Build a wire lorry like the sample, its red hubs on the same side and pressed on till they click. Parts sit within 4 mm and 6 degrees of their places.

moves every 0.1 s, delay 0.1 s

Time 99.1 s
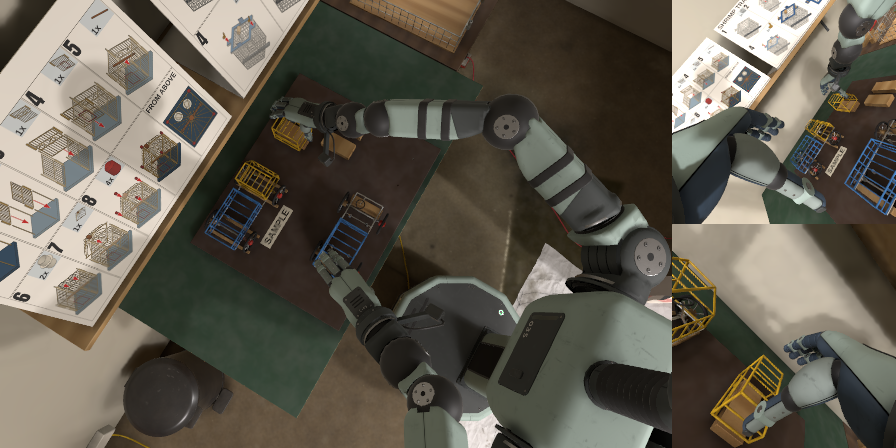C580 R475745346470595507417471547081t513490603i518589604m504590605r489590602e576677317 L506695256484594529561533428081t513511603i518411604m503410605r489410602e532626161

R496521500
R497517499
R498513498
R499507498
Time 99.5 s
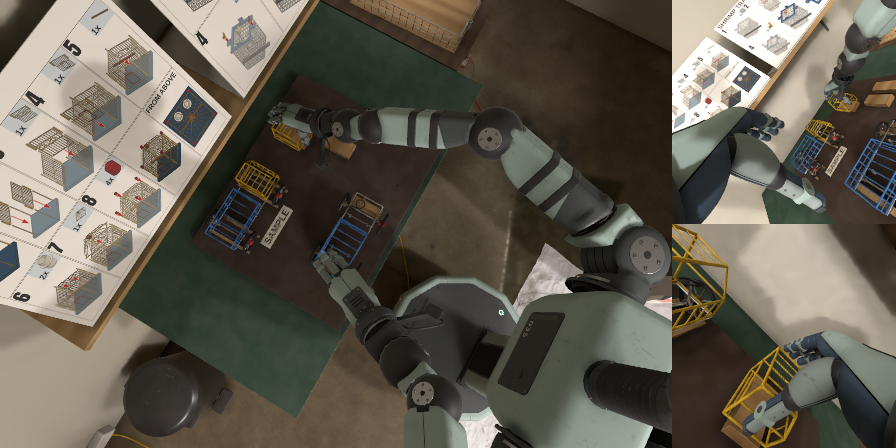C580 R473753347470595507417470547081t513489603i518589604m504590605r489590602e572684315 L506695256484594529561533428081t513511603i518411604m503410605r489410602e532626161

R501503498
hold
R502501498
hold
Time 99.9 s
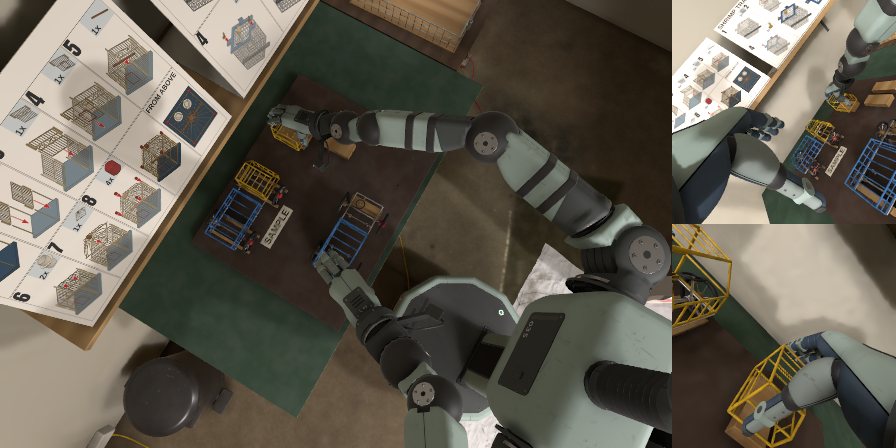C580 R472755347470595507417470547081t513489603i518590604m504590605r489590602e571686314 L506695256484594529561533428081t513511603i518411604m503410605r489410602e532626161

hold
Rt500502501m500498500r500497500
Rm500495500r500494500
Rr500494500
Rm500495500r500494500
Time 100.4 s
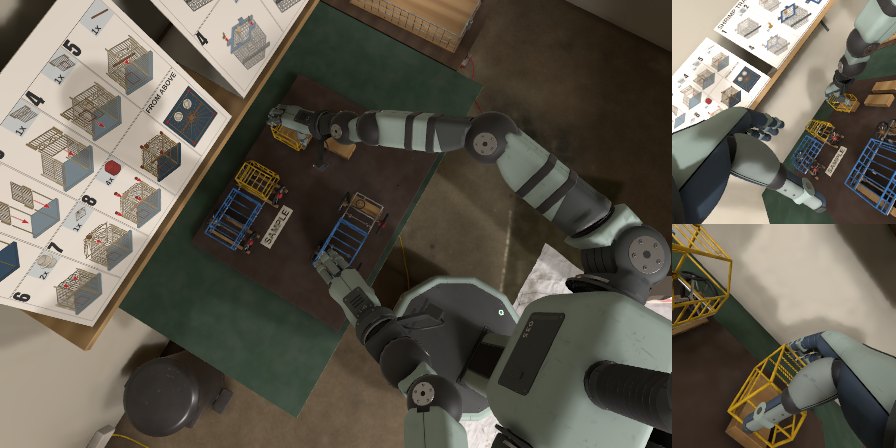C580 R472755347470595507417470547081t513491604i518590604m504587605r489586602e571687314 L506695256484594529561533428081t513511603i518411604m503410605r489410602e532626161

Rm500495500r500494500
Rm500495500r500494500
Rm500495500r500494500
Rm500495500r500494500
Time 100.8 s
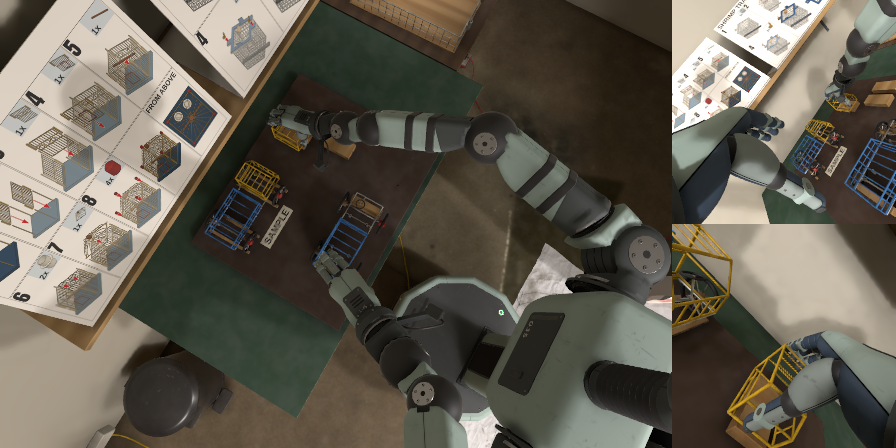C580 R472755347470595507417470547081t513491604i518590604m504581605r489579602e571687314 L506695256484594529561533428081t513511603i518411604m503410605r489410602e532626161

Rm500495500r500494501
Rm500495500r500500501
Rm500495500
Rm500495500
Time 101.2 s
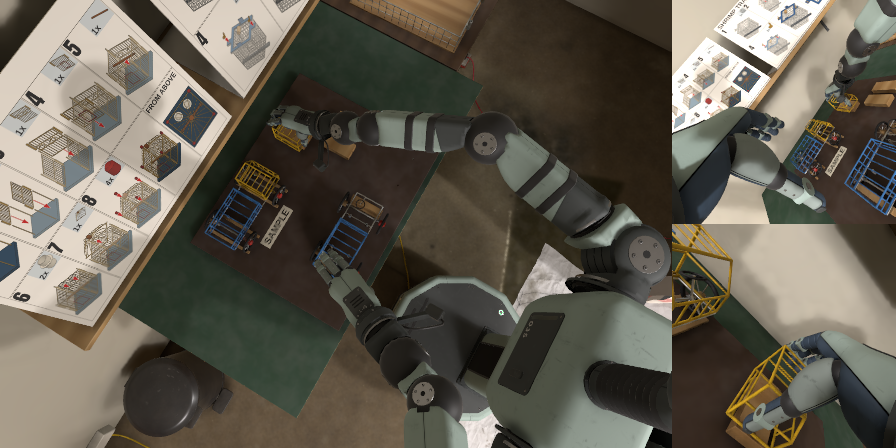C580 R472755347470595507417470547079t513491604i518589604m504575605r489576602e571687314 L506695256484594529561533428081t513511603i518411604m503410605r489410602e532626161

Rm500495500
Rt500505501i500499500m499500500r500501500
Rt500510502i500496501m499500500r500500499
Rt500514503i500494502m500499500r500499500
Rt500511502m500496499
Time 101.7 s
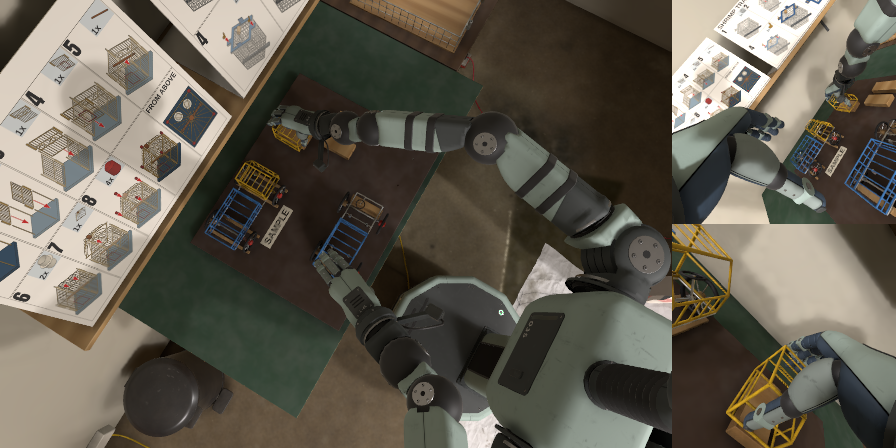C580 R472755347470595507417470547073t513494604i517587605m503573605r489577602e571687314 L506695256484594529561533428081t513511603i518411604m503410605r489410602e532626161

R502497498t499511501i500494502m501493499r500498500
R502495498i500493502
R503490498m500496500
R504484496t500512502r500498500
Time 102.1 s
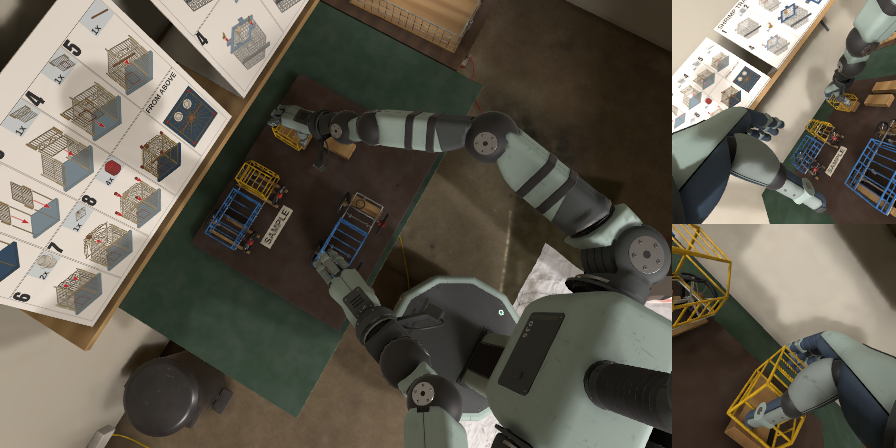C580 R472754347470595507417470547072t513494604i518587605m504571605r489576602e571686314 L506695256484594529561533428081t513511603i518411604m503410605r489410602e532626161

R507476491
R512472485
R519471478
R525472472e518475509
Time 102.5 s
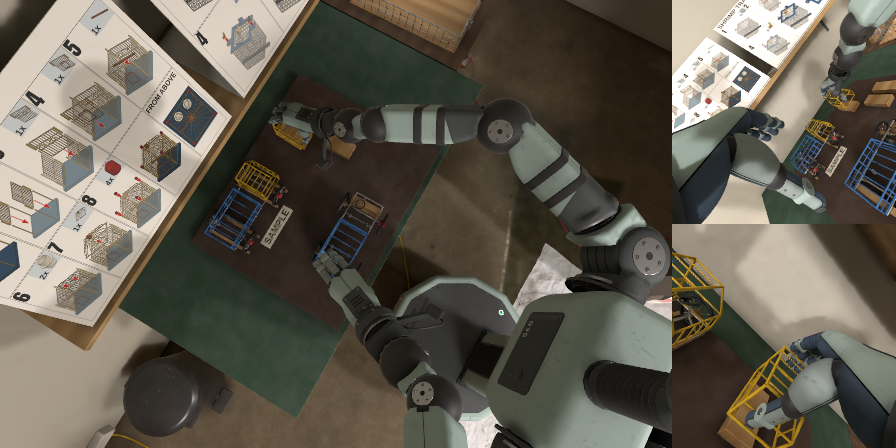C580 R476743342469595507417470547071t512494604i518586605m503571605r489575602e578673318 L506695256484594529561533428081t513511603i518411604m503410605r489410602e532626161

R528475468e519478508
R529479466e517480505
R530483464e515482503
R531486462500499499500e513484501
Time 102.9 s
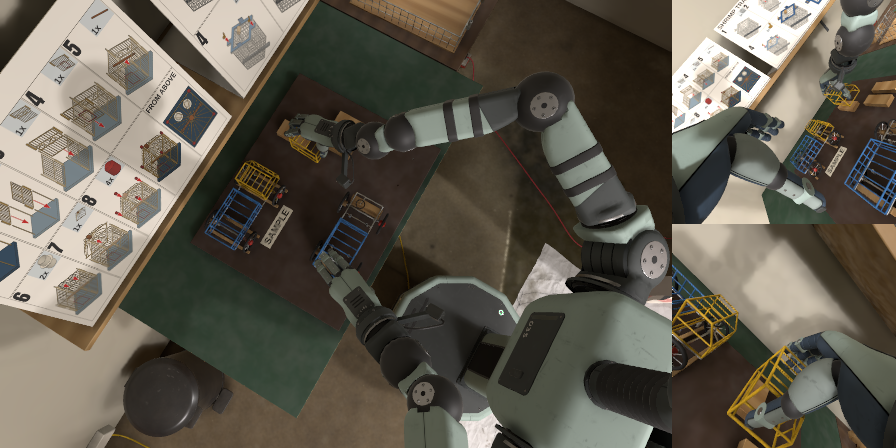C580 R486734330469595507417470547071t512494604i518586605m503571605r489575602e586664321 L507695256484594529561533428081t513511603i518411604m503410605r489410602e532626161

R532490462e510487499
R532495462i499496501m501497500e506490498
R532500461e501492497
R531504462e495494494
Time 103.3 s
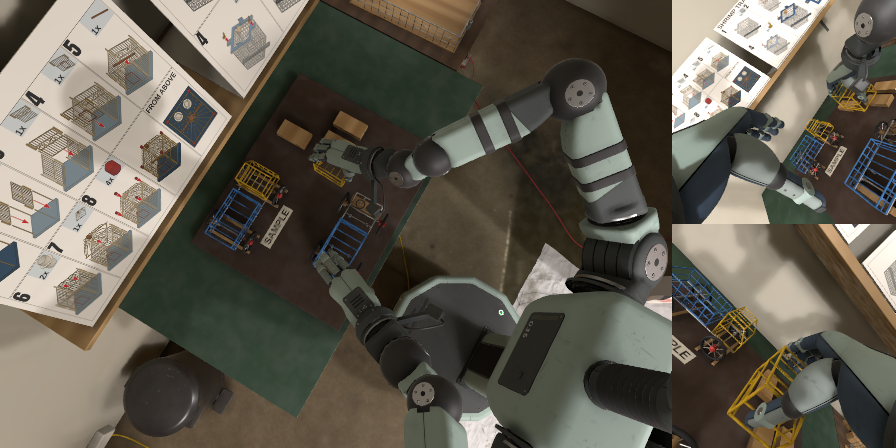C580 R500730314470595507417470547071t512495604i518586605m503571605r489575602e593657322 L506695256484594529561533428081t513511603i518411604m503410605r489410602e532626161

R529508465e491496493
R525510469e487499492
R518509478
R511507485
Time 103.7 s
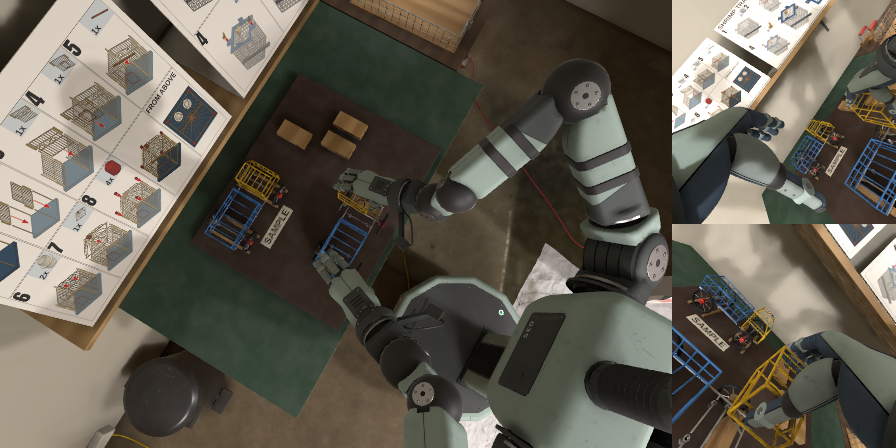C580 R512733300470595507417470547071t513495604i517586605m504571605r489575602e591654319 L506695256484594529561533428081t513511603i518411604m503410605r489410602e532626161

R506504492
R502501496501500500500
hold
hold
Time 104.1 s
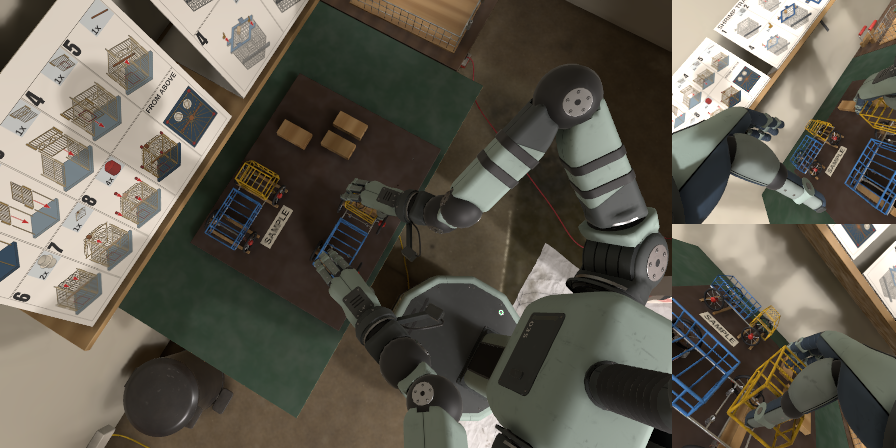C580 R515735296470595507417470547071t513495604i517586605m504571605r489575602e588653317 L506695256484594529561533428081t513511603i518411604m503410605r489410602e532626161

hold
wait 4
R501500497499499500500
R501502497498498500500t500511502i500497501
R501505497497498500500
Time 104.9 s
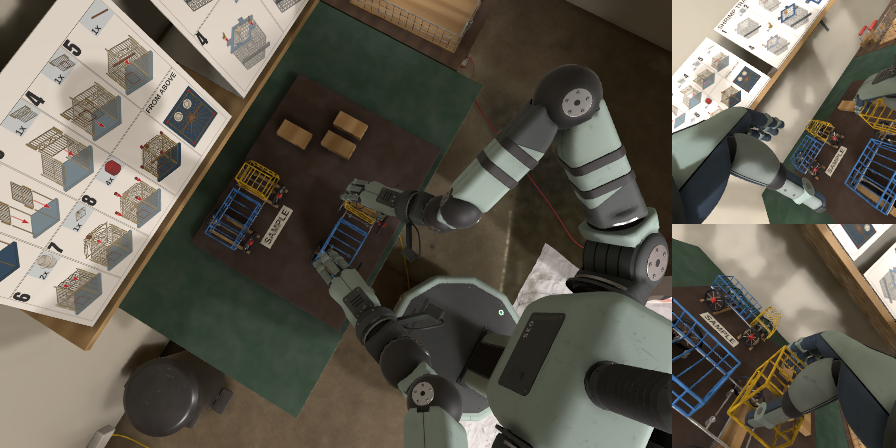C580 R515735296470595506416471546071t513495604i517586605m504571605r489575602e589654318 L506695256484594529561533428081t513511603i518411604m503410605r489410602e532626161

R500507497496497500500
R500509497497497500500
R501510498498499500500
R501510498
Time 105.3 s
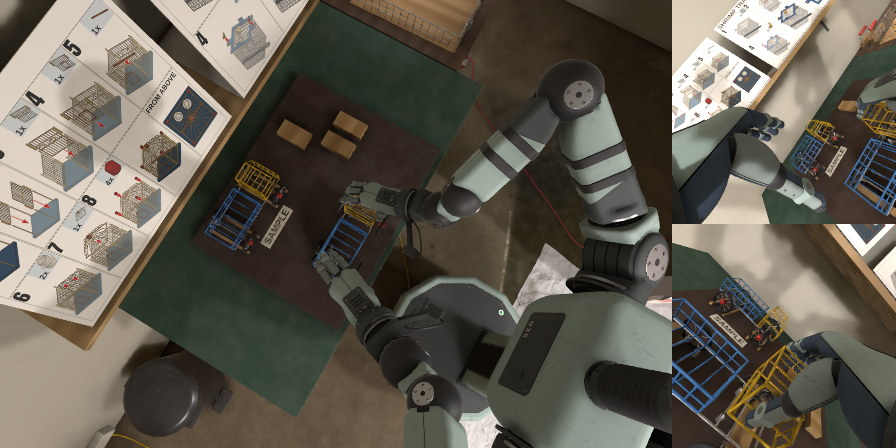C580 R515738295470595501415473544072t513495605i517587605m504571605r489575602e591657321 L506695256484594529561533428081t513511603i518411604m503410605r489410602e532626161

R500508498
R500506498500499500500
R501504498
R501503498
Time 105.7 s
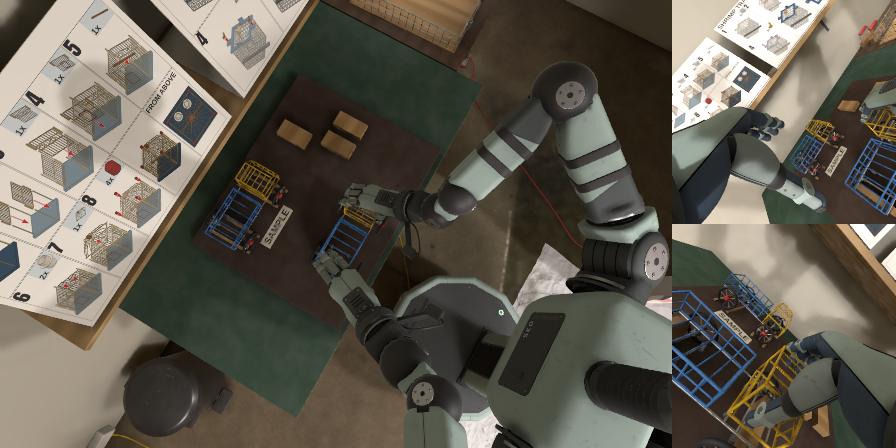C580 R515742295470595500414473544072t513495605i517587605m504571605r489575602e591660322 L506695256484594529561533428081t513511603i518411604m503410605r489410602e532626161

R501503497
R501504497
R501505498
R501505498
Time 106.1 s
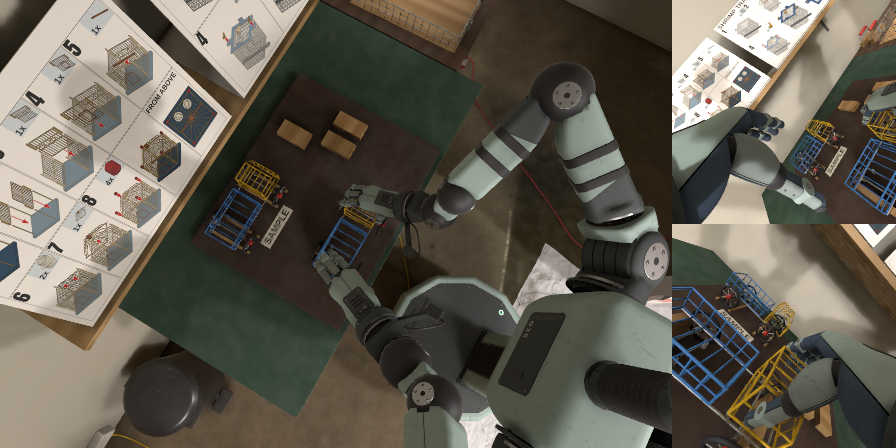C580 R515744295470595500414473544072t513495605i517587605m504571605r489575602e590662323 L506695256484594529561533428081t513511603i518411604m503410605r489410602e532626161

R501504498
R501503498
hold
hold
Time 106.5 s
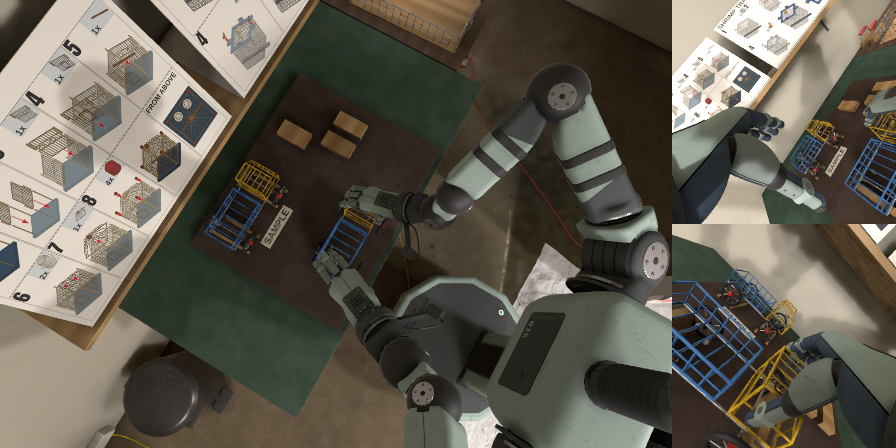C580 R515746295470595499414473544072t513495605i517587605m504571605r489575602e590663323 L506695256484594529561533428081t513511603i518411604m503410605r489410602e532626161

R501500498t500507501i500497501m500498500
Rt500502500i500499500m500499500r500499500
Rt500499500i500501500m500501500r500501500
hold
Ri500501500r500502500
Rt500501500i500501500m500501500r500502500
Rt500499500m500503500r500504500
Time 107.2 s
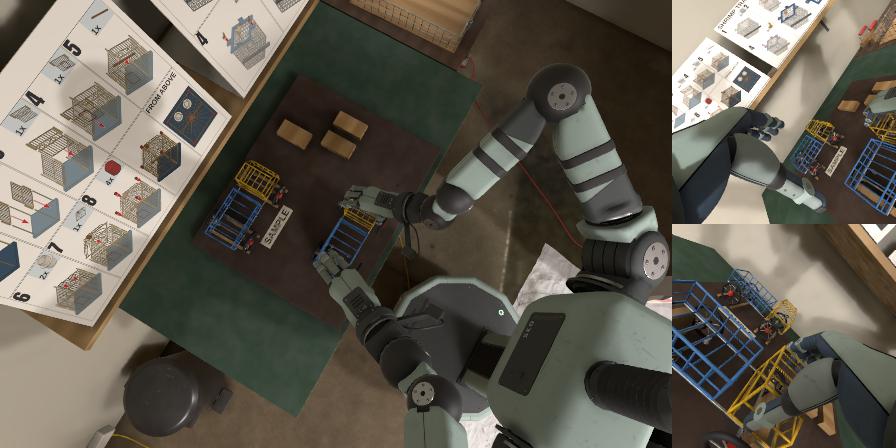C580 R515746295470595499414473544076t513492604i517589604m504573605r489576602e590663323 L506695256484594529561533428081t513511603i518411604m503410605r489410602e532626161

Rt500497499m500510500r500508500
Rm500512500r500511500
Rt500498499m500512500r500507500
Rt500499500i500501500m500509500r500506500
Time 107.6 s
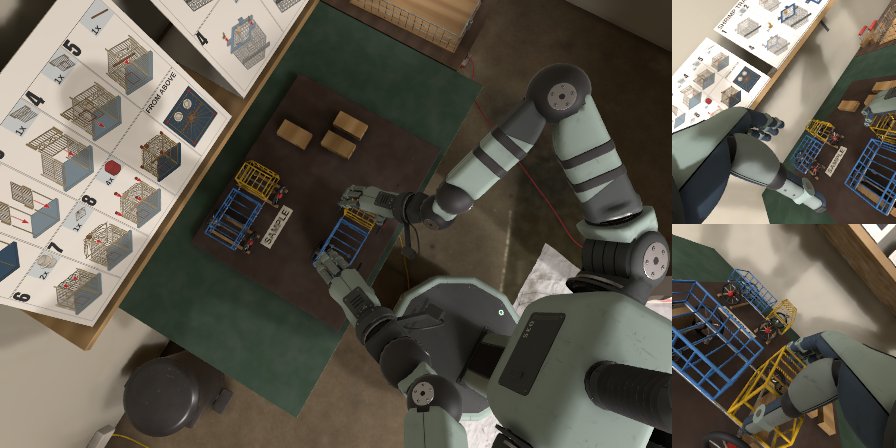C580 R515746295470595499414473544081t513489603i517589604m504583605r489586602e590663323 L506695256484594529561533428081t513511603i518411604m503410605r489410602e532626161

Rm500505500
hold
Rt500501500
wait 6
L501499498
R501498498 L499495495e491507497
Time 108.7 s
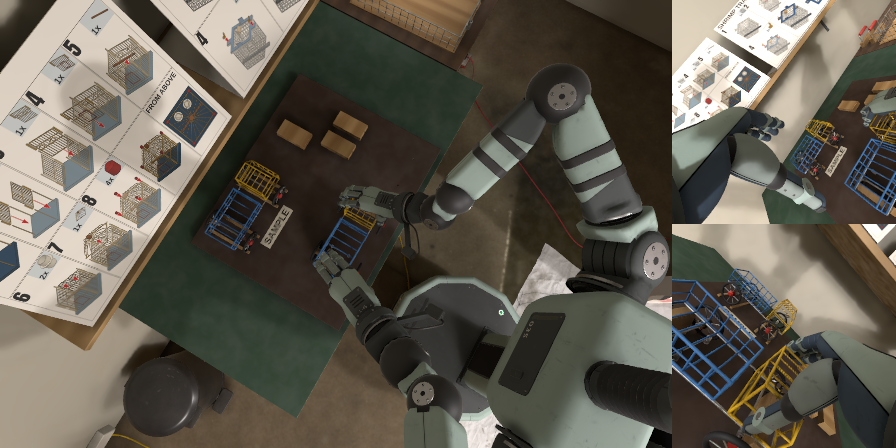C580 R515746295470595499414473544081t512490603i517589604m504590605r489590602e590663323 L506695256484594529561533428081t513511603i518411604m503410605r489410602e532626161

R502495498 L497489491e487512489
R504489498 L493479485e485515479
R506483498 L490471479e486518473
R509477500 L489467477e488519474
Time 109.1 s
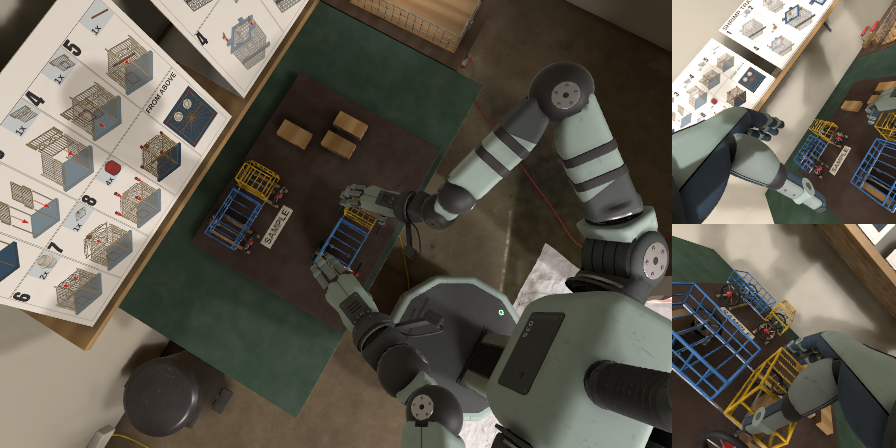C580 R516744296470595499414473544081t512490603i517589604m504590605r489590602e591661323 L504690253484594529561533428081t513511603i518411604m503410605r489410602e529630154

R512472503 L489468478e490518479
R515472511 L492476483e493512488
R518475521 L495485489e494507496
R522479531 Le494504502
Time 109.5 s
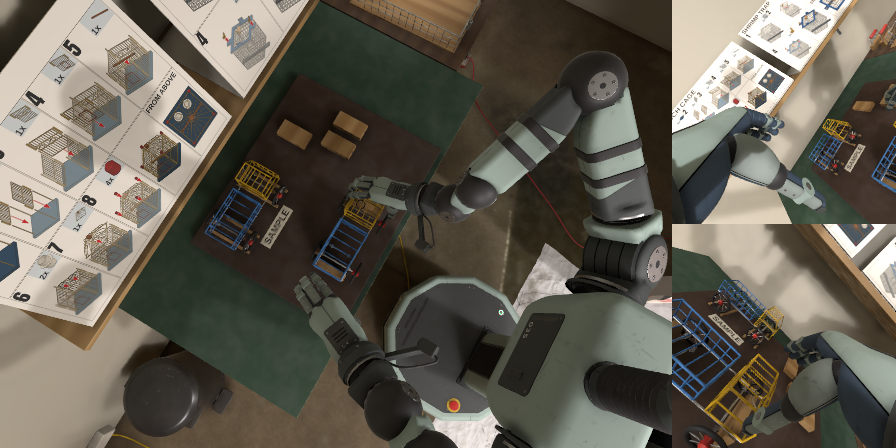C580 R521732298470595500414473544081t512490603i517589604m504590605r489590602e601655324 L500677244484594530561533428081t513511603i518411604m503410605r489410602e526636143

R524483537 L501499499
R523485536 L501500499
R520487532e541521508 L501500498
R514490522e526517505
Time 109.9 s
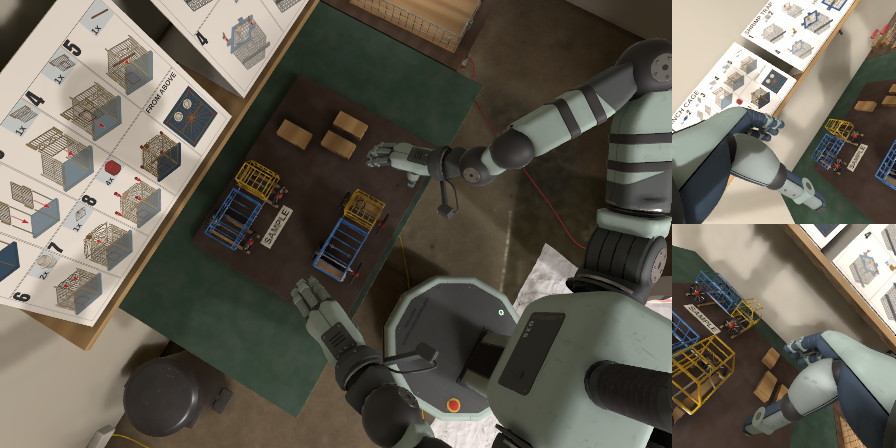C580 R530724314470595499414473544081t512490603i517589604m504590605r489590602e626660331 L499675243484594529561533428081t513511603i518411604m503410605r489410602e525637142

R509494513
R504497506
hold
hold
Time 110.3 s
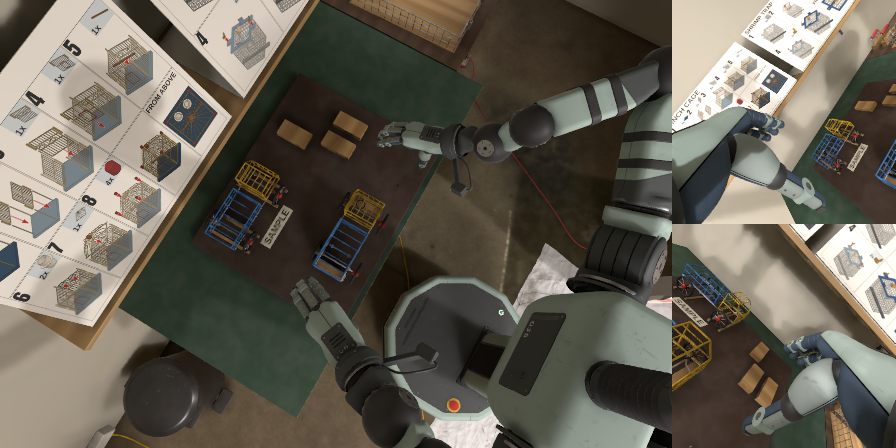C580 R535721321470595499414473544081t512490603i517589604m504590605r489590602e636665332 L499675243484594529561533428081t513511603i518411604m503410605r489410602e525637142

hold
hold
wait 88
L502501500501503501500t500497501i500501500m500502500r500501500
L505502501501508502500t500494501i500504501m500505500r500505500
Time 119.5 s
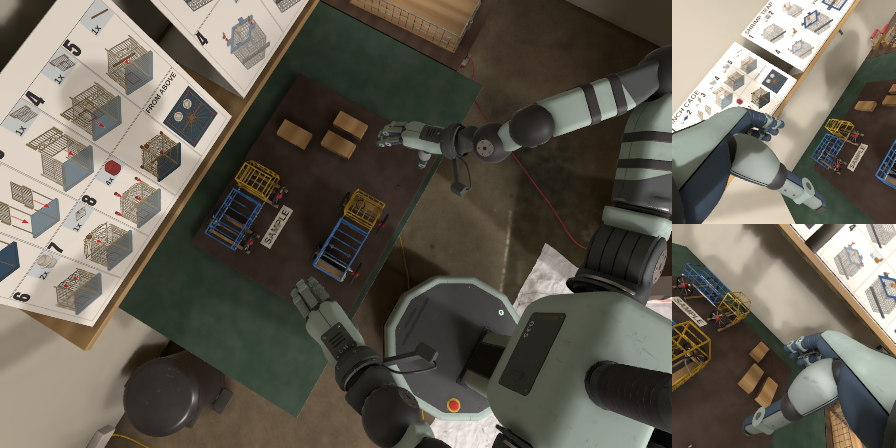C580 R535721321470595499414473544081t512490603i517589604m504590605r489590602e635665332 L499675243484594529561533428081t513511603i518411604m503410605r489410602e525637142

L508504504502515502500t500494501i500505501m500506500
L510507507503522503500i500507501m500506501
L512512508504527505500i500506500m500506500r500504500
L513516509505529505500m500504500
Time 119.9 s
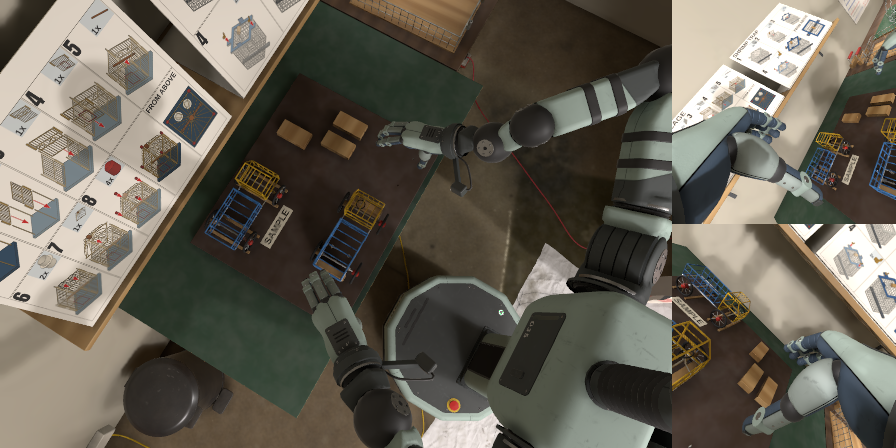C580 R535721321470595499414473544081t512490603i517589604m504590605r489590602e635665332 L502677246487593535542537417076t513505604i517417605m503416605r489415603e521643138

L514522510506528506500t500502500i500499500m500499500r500504500
L514528511507525507500t500498501i500502500m500501500
L515536510508521508500t500503500i500501500m500501500r500500499
L515542510509517509500t500499500i500501500r500501500
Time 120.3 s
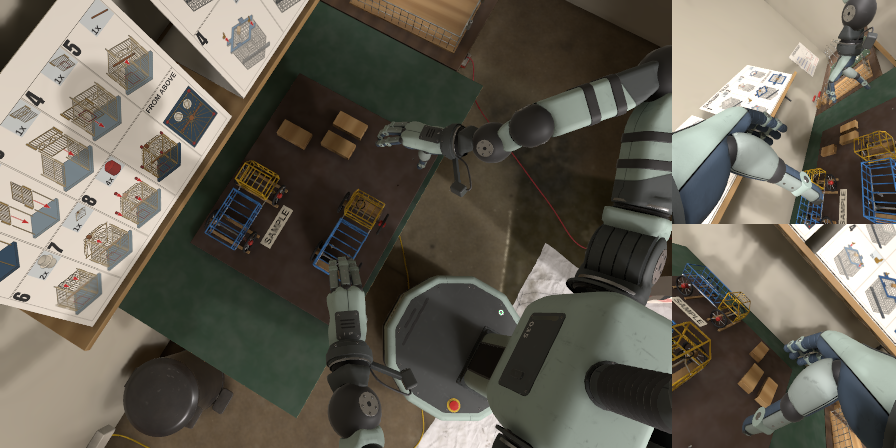C580 R535721321470595500414473544081t512490603i517589604m504590605r489590602e635665332 L508686251495589546501546411073t513505605i517420605m503419605r489419603e514654136

L514545509510512509500t500498499e481530511
L513547508511508509500r500501500e481534512
L513549507511504509500t500499500i500502500m500501500e482535514
L513550507511501508500t500492501i500505500m500503500e483538517
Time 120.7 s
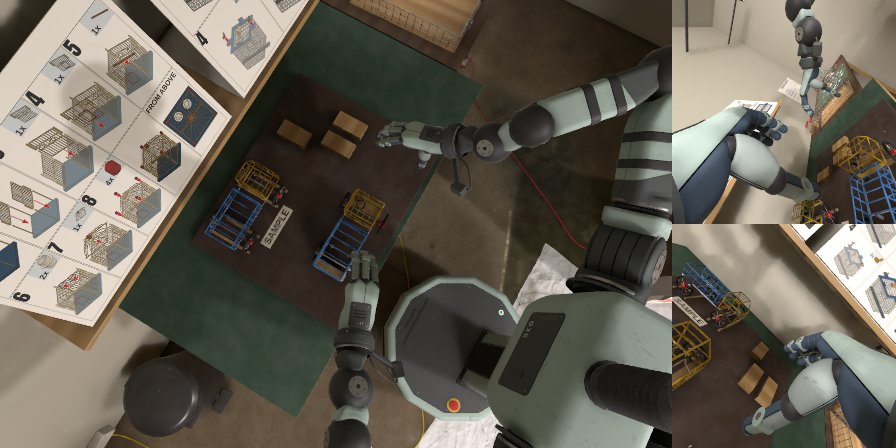C580 R535721321470595499414473544081t512490603i517589604m504590605r489590602e635665332 L514708257493579561476558422069t513502605i517421605m503420605r489420602e505671140

L512550506511500508500t500499500i500499500m500499500
L511550506511499508500i500498500m500499500
L510549506511499508500
L510549505510499507500
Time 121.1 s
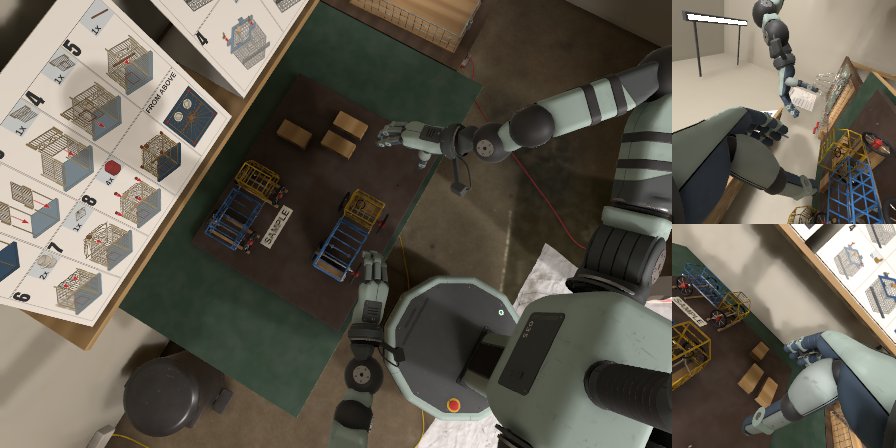C580 R535721321470595500414473544081t512490603i517589604m504590605r489590602e636666332 L518727261485568572470566431066t513499605i517421605m503421605r489420602e501685146

L510546504509499506500
L508541504508499505500
L506530502506499504500
L504518501504499503500
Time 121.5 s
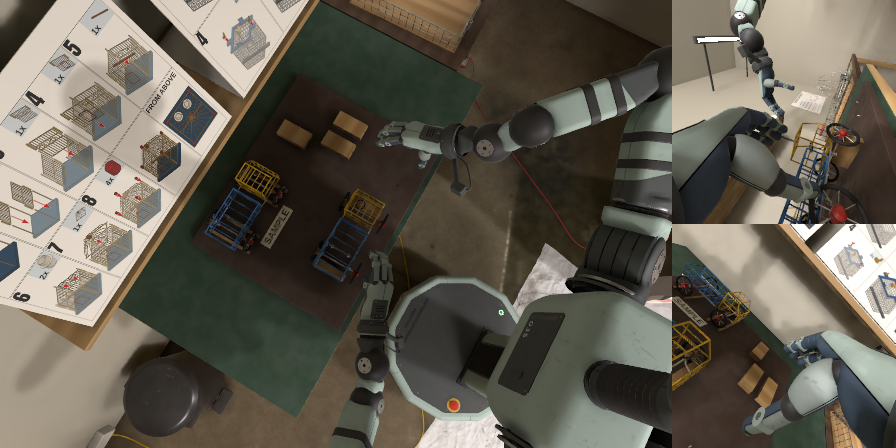C580 R535721321470595499414473544081t512490603i517589604m504590605r489590602e636666332 L521747264478556580465571440068t513501605i517421605m503420605r489420602e500705155

L502508500
L501502499
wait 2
L500500498
L499501498
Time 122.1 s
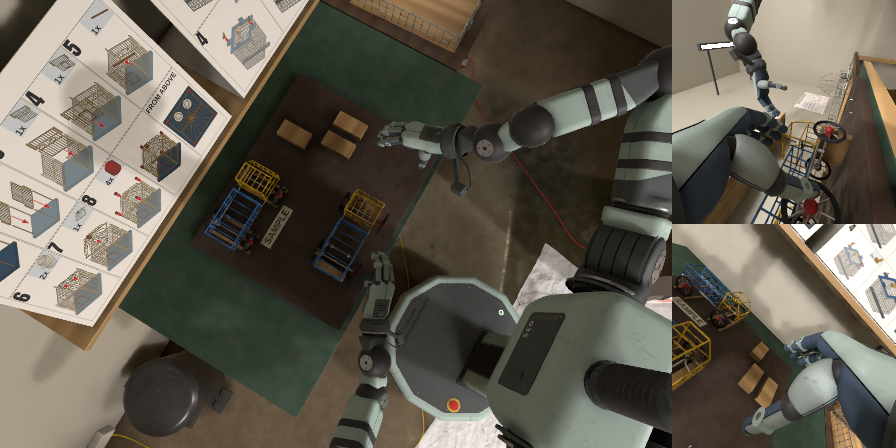C580 R535721321470595499414473544081t512490603i517589604m504590605r489590602e635666332 L522752264475553581463572442068t513501605i517421605m503421605r489420602e501710158

L497501498500501499500e501501499
L496501499
L496501499
L497500499501500500500
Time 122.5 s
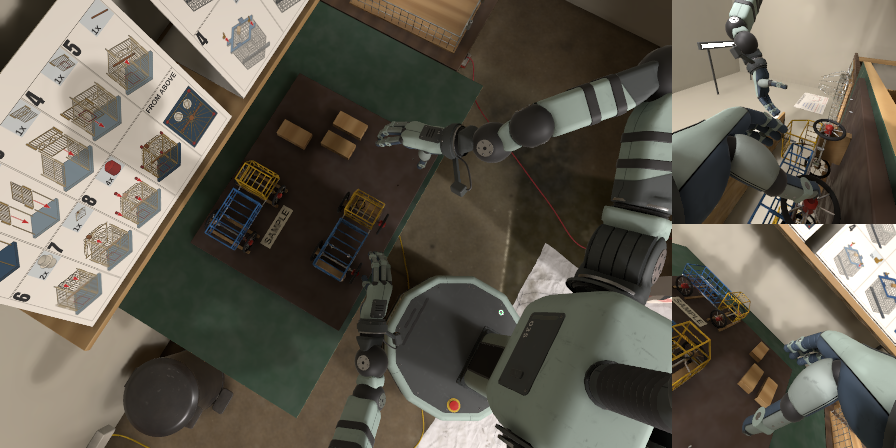C580 R535721321470595500414473544081t512490603i517589604m504590605r489590602e635665332 L521752264477553581464573442068t513501605i517421605m503421605r489420602e501711157

L497500499
L498500499
L499500499
L499500500
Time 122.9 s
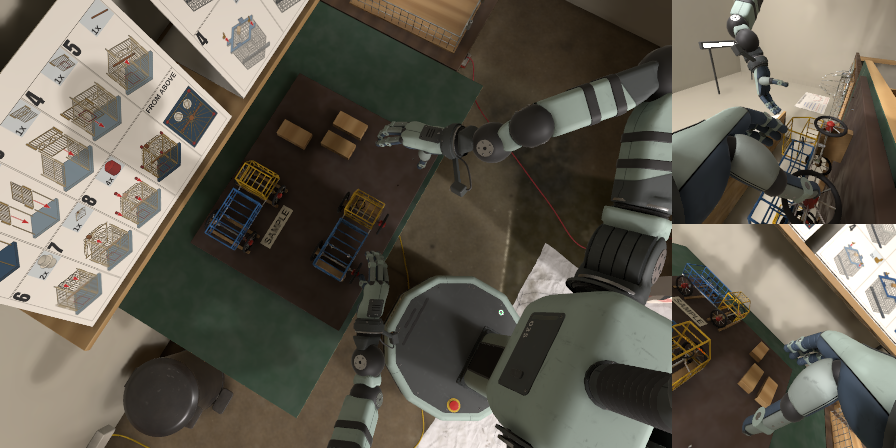C580 R535721321470595499414473544081t512490603i517589604m504590605r489590602e635665332 L519752265477553582464573442068t513501605i517421605m503421605r489420602e501710157

L499500500
L499500500
L499500499
hold
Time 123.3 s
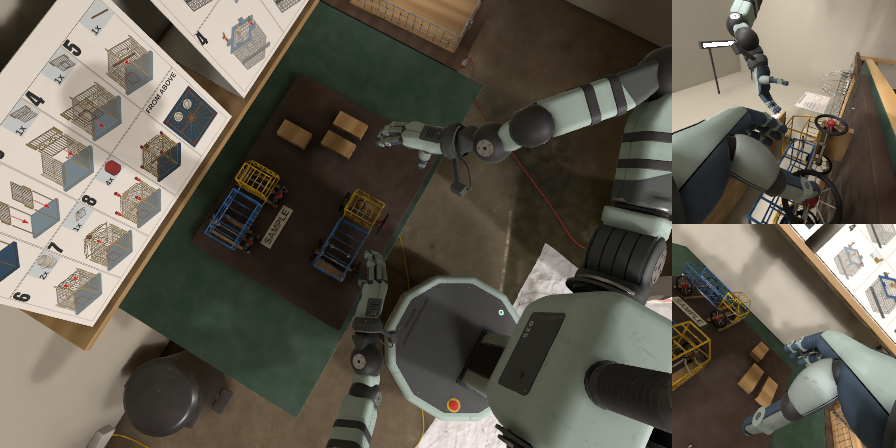C580 R535721321470595499414473544081t512490603i517589604m504590605r489590602e635665332 L519752265477553582464573442068t513501605i517421605m503421605r489420602e501710157

hold
hold
L503500498
L505500496
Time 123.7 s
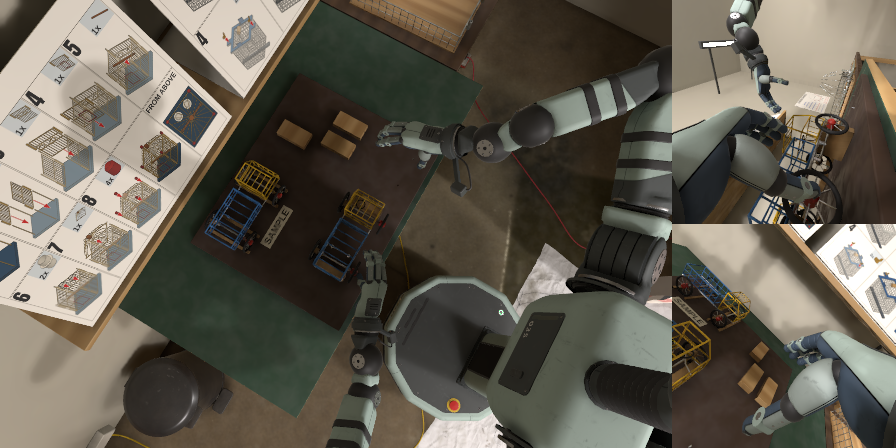C580 R535721321470595499414473544081t512490603i517589604m504590605r489590602e635665332 L518752265477553582464573442068t513501605i517421605m503420605r489420602e501710157

L506501495
L507500495
L506500495
L505500496
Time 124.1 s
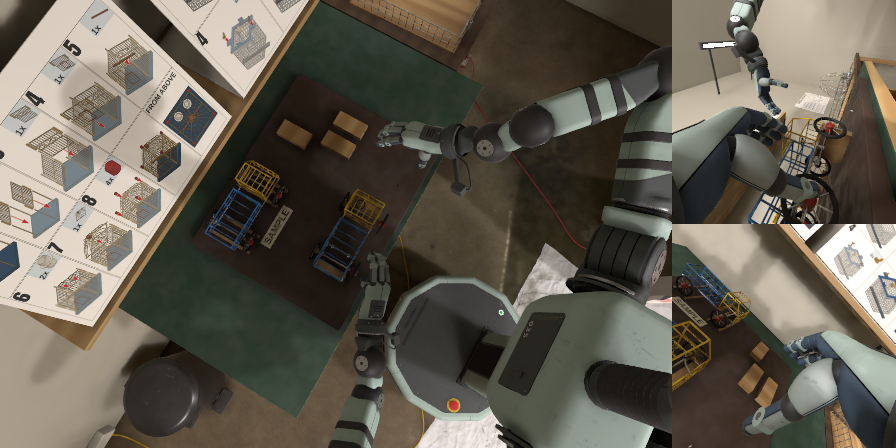C580 R535721321470595499414473544081t512490603i517589604m504590605r489590602e635665332 L521752264477553582464573442068t513501605i517421605m503421605r489420602e501711157

hold
hold
hold
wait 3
L498497494
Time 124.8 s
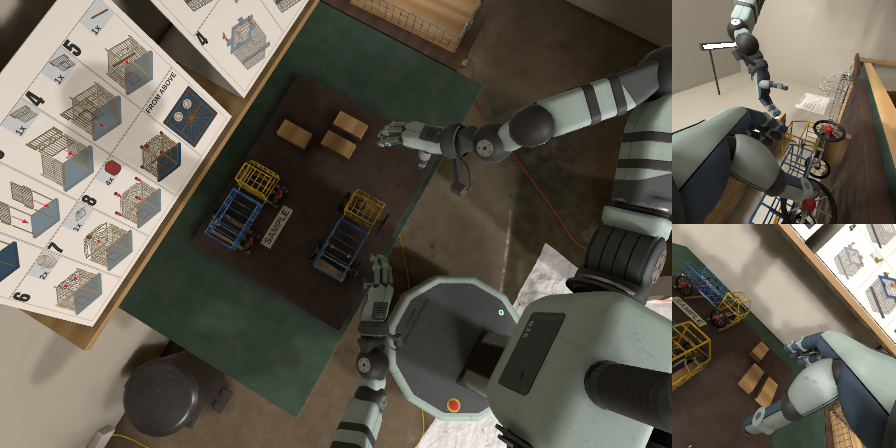C580 R535721321470595499414473544081t512490603i517589604m504590605r489590602e635665332 L522752263477553582464573442068t513501605i517421605m503421605r489420602e501711156

L495492488
L490486480
L485480473
L482475467
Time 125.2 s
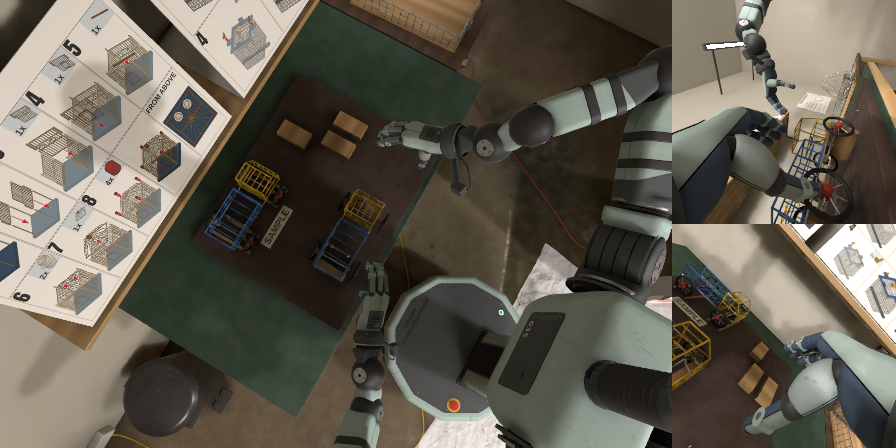C580 R535721321470595499414473544081t512490603i517589604m504590605r489590602e635665332 L518748257477553582464573442068t513501605i517421605m503421605r489420602e501707151

L480473464
L480472464
L480473464e525483457
L479473463
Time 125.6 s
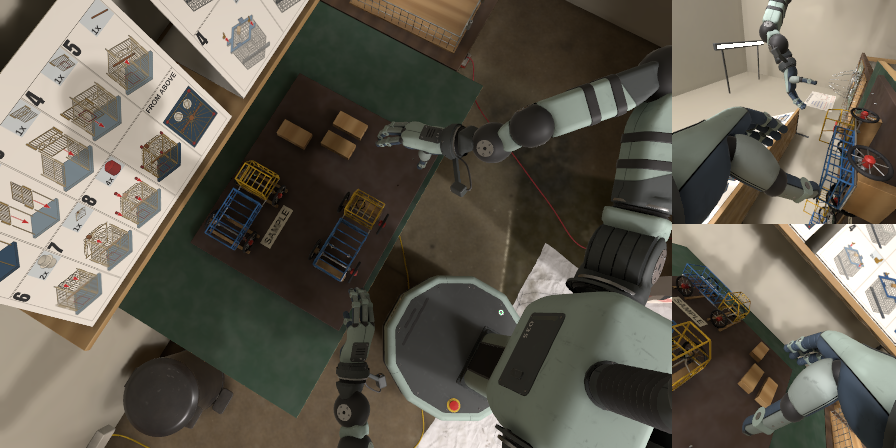C580 R535721321470595499414473544081t512490603i517589604m504590605r489590602e636665332 L510735242477552582464573443068t513501605i517421605m503420605r489420602e508695132

L479473463
L481474467
L483477471
L488484478
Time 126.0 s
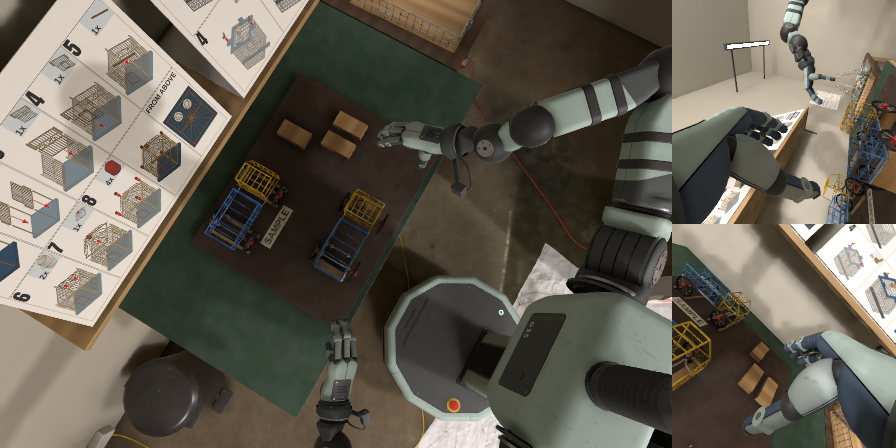C580 R535721321470595499414473544081t512490603i517589604m504590605r489590602e636665332 L501724227477552582463573443068t513501605i517421605m503421605r489420602e523691114

L493490486
L497496493
L499499497
hold
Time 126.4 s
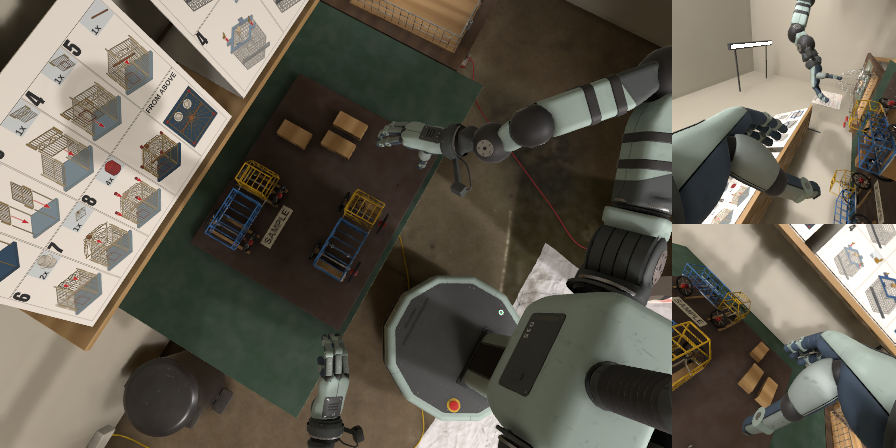C580 R535721321470595499414473544081t512490603i517589604m504590605r489590602e635665332 L498720222477553582464573443068t513501605i517421605m503421605r489420602e530692109

hold
hold
hold
hold
